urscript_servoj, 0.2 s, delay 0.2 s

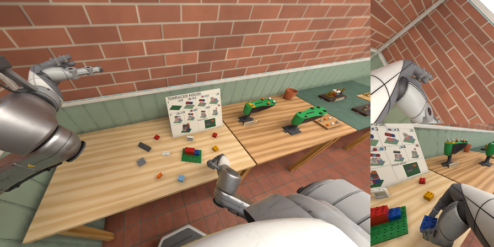R joints -19 34 -35 130 -29 -78 120, 408 -301 67, 47 24 -85, 44 -90 0, 14, tips 15 27 134, 17 68 135, 7 47 72, -11 45 63. L joints 52 48 -41 143 -4 -88 157, 589 115 599, 70 -71 2, -71 -70 -1, 104, tips 9 10 133, 25 -112 135, 6 -113 135, -11 -113 131. Torso joints 820. Camera 130 -29 723, 67 -26 -69, -36 -93 0
servoj([-0.3293, 0.5993, -0.6190, 2.2734, -0.5136, -1.3646, 2.0896]) # right
rq_move(220) # right
set_thumb([0.015, 0.027, 0.134]) # right
set_index([0.017, 0.068, 0.135]) # right
set_middle([0.007, 0.047, 0.072]) # right
set_ring([-0.011, 0.045, 0.063]) # right
servoj([0.9100, 0.8363, -0.7226, 2.5035, -0.0671, -1.5378, 2.7326]) # left
rq_move(0) # left
set_thumb([0.009, 0.010, 0.133]) # left
set_index([0.025, -0.112, 0.135]) # left
set_middle([0.006, -0.113, 0.135]) # left
set_ring([-0.011, -0.113, 0.131]) # left
set_torso([0.820])

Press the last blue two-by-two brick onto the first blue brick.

servoj([-0.1545, 0.7955, -0.5945, 2.2845, -0.1624, -1.1836, 1.8858]) # right
rq_move(255) # right
set_thumb([0.020, 0.069, 0.116]) # right
set_index([0.025, 0.028, 0.114]) # right
set_middle([0.007, 0.048, 0.069]) # right
set_ring([-0.011, 0.045, 0.061]) # right
servoj([0.9114, 0.8363, -0.7222, 2.5036, -0.0656, -1.5391, 2.7323]) # left
